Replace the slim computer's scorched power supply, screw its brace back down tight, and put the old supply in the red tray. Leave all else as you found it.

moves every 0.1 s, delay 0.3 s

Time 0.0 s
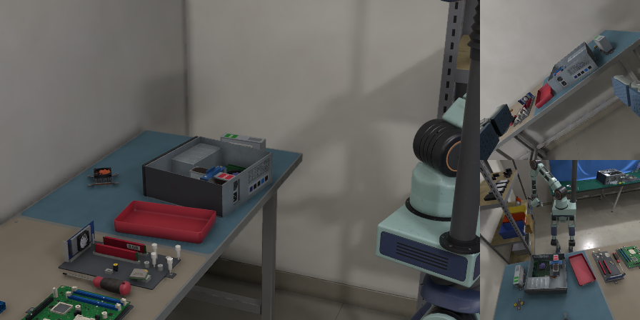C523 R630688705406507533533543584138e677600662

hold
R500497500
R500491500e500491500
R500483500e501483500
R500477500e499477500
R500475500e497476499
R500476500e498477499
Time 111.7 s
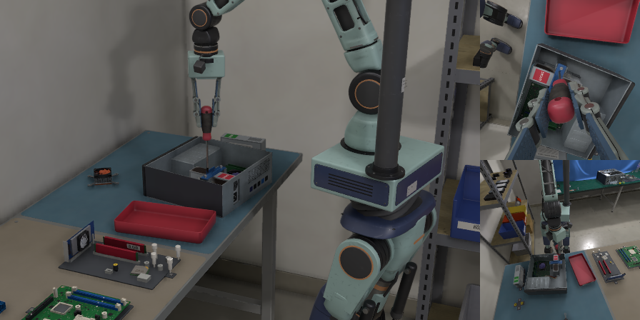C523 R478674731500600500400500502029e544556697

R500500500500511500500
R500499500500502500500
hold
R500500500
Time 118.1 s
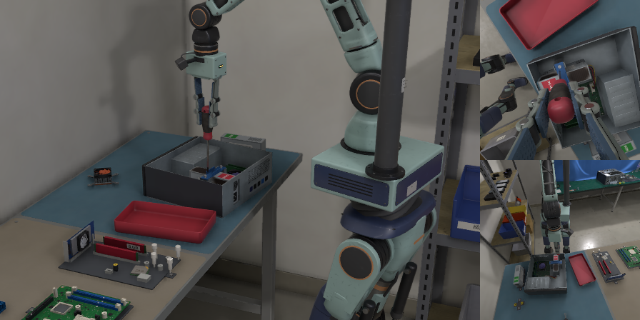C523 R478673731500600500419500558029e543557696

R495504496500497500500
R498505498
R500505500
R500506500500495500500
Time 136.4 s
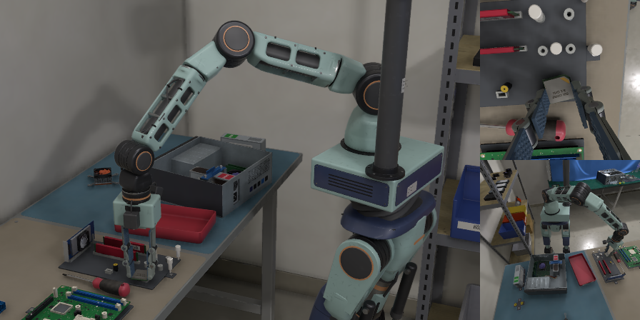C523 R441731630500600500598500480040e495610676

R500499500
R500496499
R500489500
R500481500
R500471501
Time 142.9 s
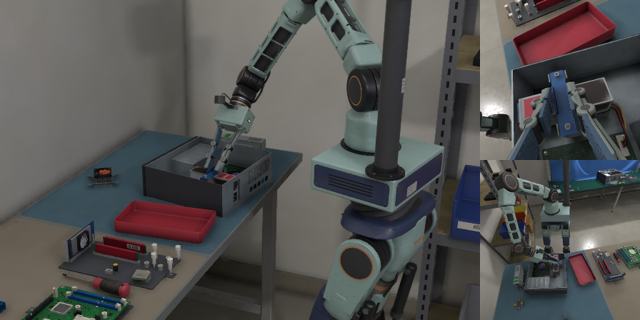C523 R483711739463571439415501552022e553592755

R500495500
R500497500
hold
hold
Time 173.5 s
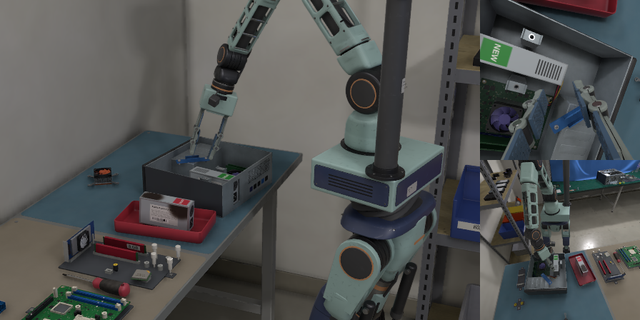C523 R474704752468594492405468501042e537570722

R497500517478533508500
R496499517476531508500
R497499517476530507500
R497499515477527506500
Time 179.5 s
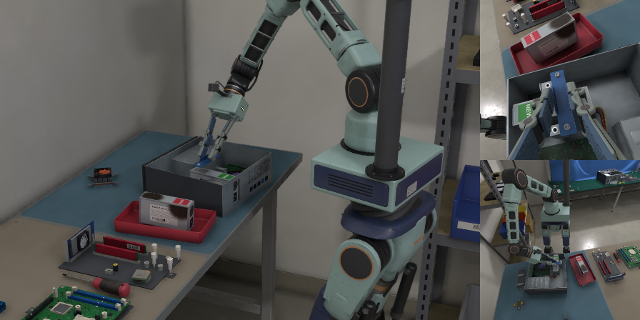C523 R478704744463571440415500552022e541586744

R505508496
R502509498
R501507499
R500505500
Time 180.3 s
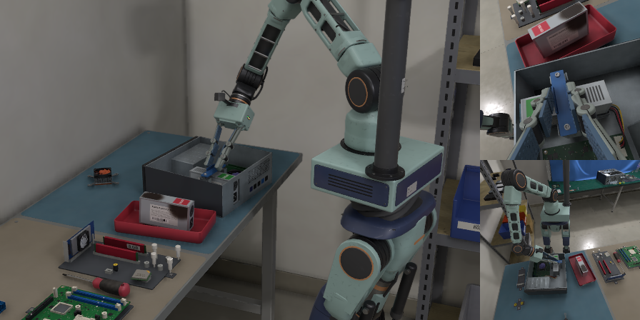C523 R483709739464571439414500551022e541588746

hold
R500501500
hold
R500502500
R500503500
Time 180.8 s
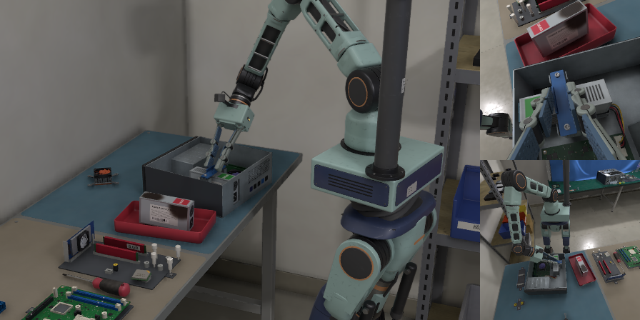C523 R483710740464571439414500551022e541588746

R500503500
hold
R500501500500499500500
hold
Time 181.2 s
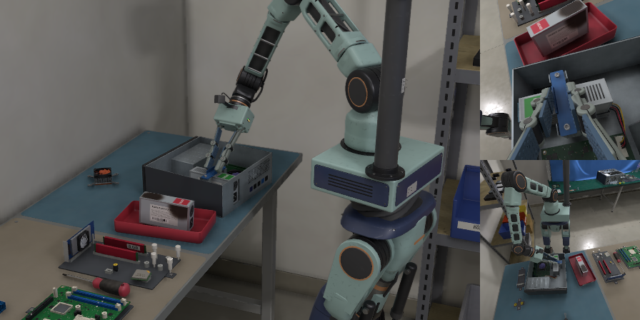C523 R483711739464571439414500551022e541589747

hold
R500501500500499500510
R500501500500499500509
hold
hold
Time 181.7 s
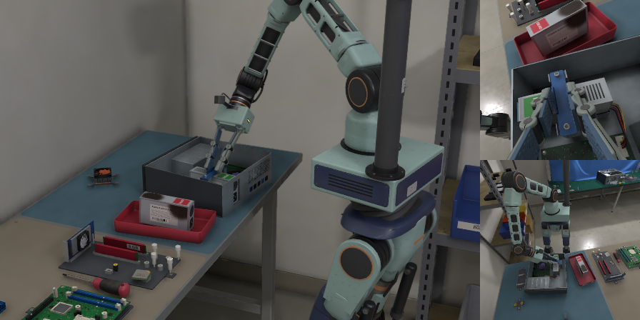C523 R483711739464570439414500551022e541589747

R500498500
R500496500
R500491500
R500483499
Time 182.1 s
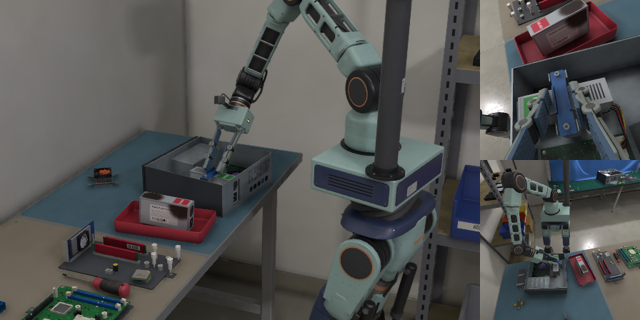C523 R483712739464570439414500550031e540589747

R498480494502496500527
R495481486505490500500
R491487477507482501500
R489494469510473501500
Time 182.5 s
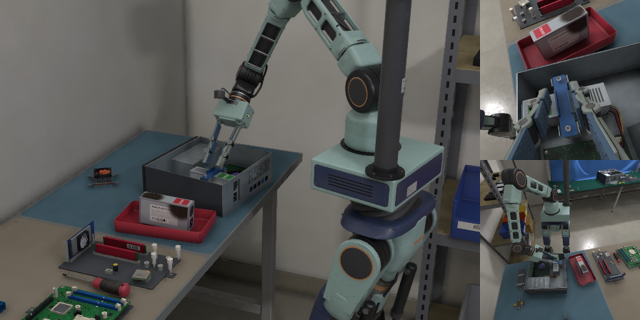C523 R483706739465571439413500550031e541586745

R488498464513466502500
R487499463514463503500
R487498464513461503500
R488498464511459502500
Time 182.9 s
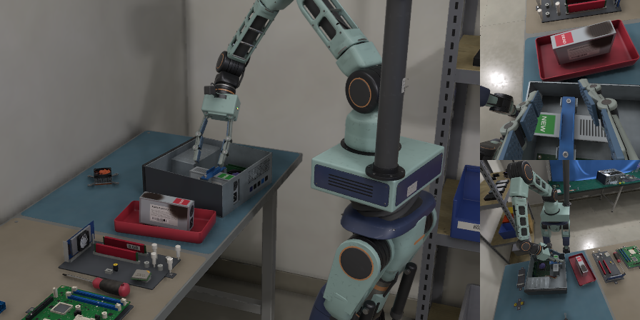C523 R479702728483578440402494519058e536581736

R487498463510458502500
R486499463509458503500
R486499461509456504500
R486500460509456504500
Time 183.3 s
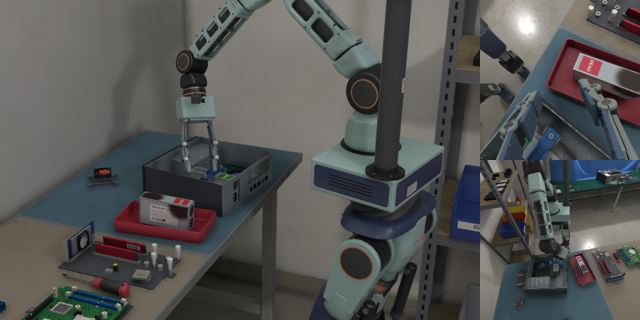C523 R473701713513588454409492459058e525579722

R485500459509456503500
R484500460508455501500
R485500460507455500500
R485500459506455501500
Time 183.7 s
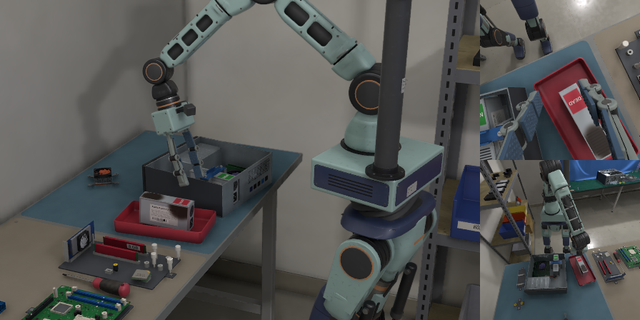C523 R467701696530594482454497411058e515580706

R485500460506455502500
R484500460507454502500
R483500460508455501500
R483500458508454499500
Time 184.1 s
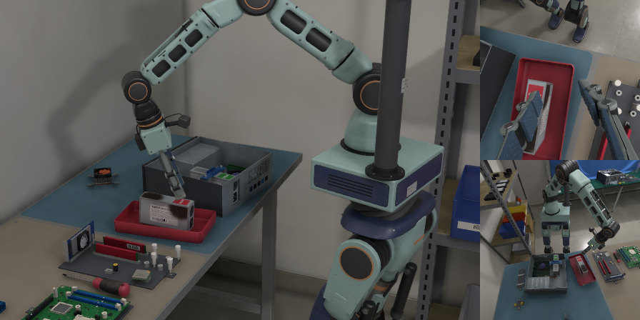C523 R460700679530594513521507402058e509584688

R484500459509455498500
R484500460508455499500
R484500459509455499500
R485500462510457499500
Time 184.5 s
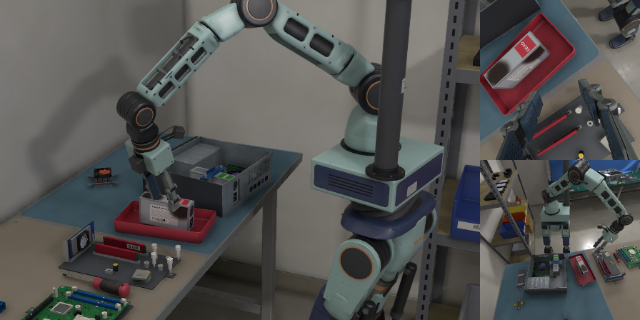C523 R452700662513591539578516439058e507587671

R485501463509458499500
R486502467508461499500
R487503469508463499500
R488503470509464500500
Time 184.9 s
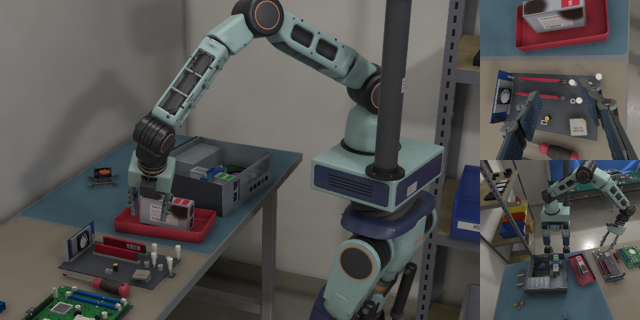C523 R445700644484584551598517502058e509589657

R489505472509467501500
R490509475510470501500
R490517477509474501500
R492527478507479501500
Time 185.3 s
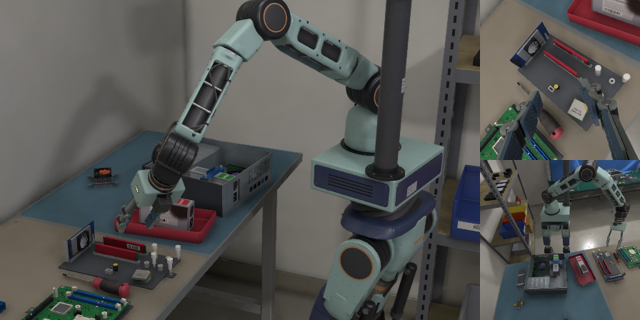C523 R439702631458578546582511556058e512589649

R493533481505484501500
R494533485504488501500
R495528489503491501500e493522491
R497520492501494500500
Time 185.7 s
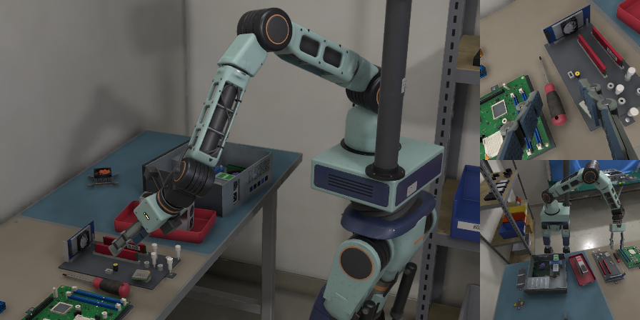C523 R435711621442573537557503582058e512594642

R499510496500497500500
hold
R500501500
hold
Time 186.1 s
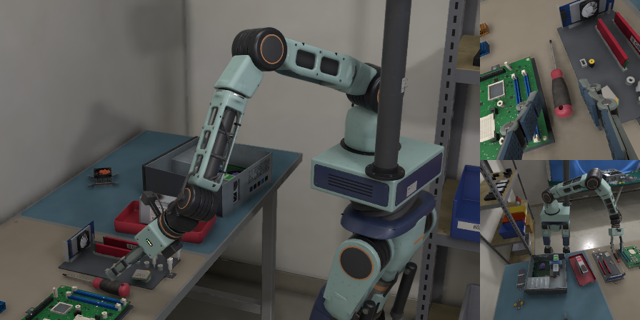C523 R433721616438571533547500588058e510603638

hold
R498502501500500500480
R495504502500501500500
R491508504
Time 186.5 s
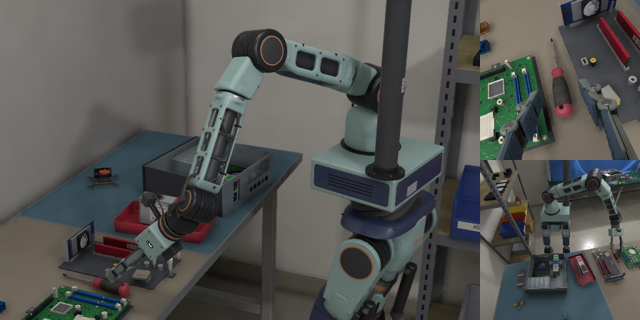C523 R433722616437571533546500589058e510604638

R488511506
R488514506
R490514504
R495513502500501500500
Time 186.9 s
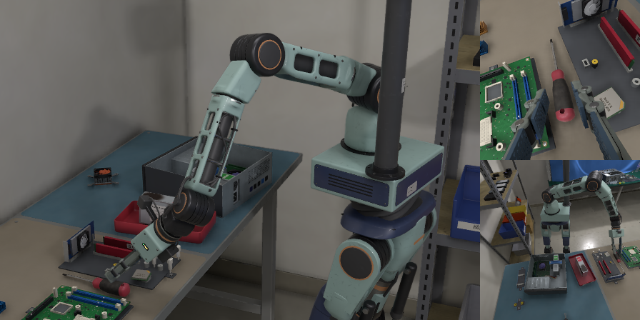C523 R431724618438571533547500588038e508606638

R498512501
R500511500
R500509500
R501506500
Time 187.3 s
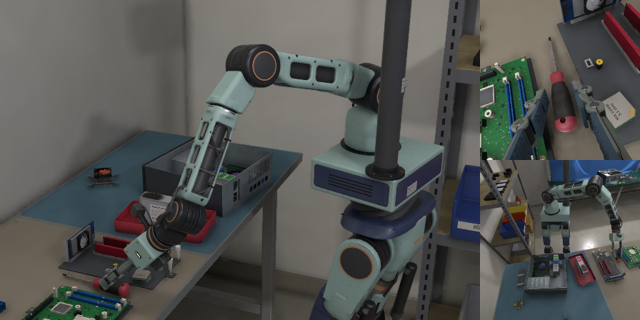C523 R427730619438571534548500588038e506612638

R500504500
hold
R500500500
R500499500500500500462
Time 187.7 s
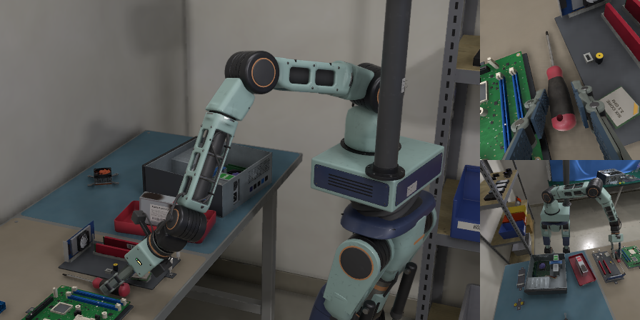C523 R427733619438571534548500588038e506615637

hold
hold
hold
hold
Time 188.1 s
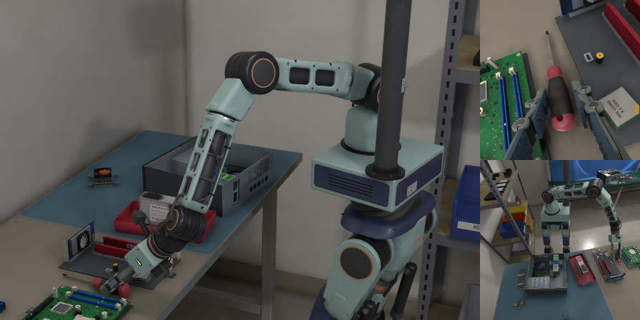C523 R427733619438571534548500588032e506615637

hold
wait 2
R500493500499500499500
R500484500498501497500
R500470501495503493500
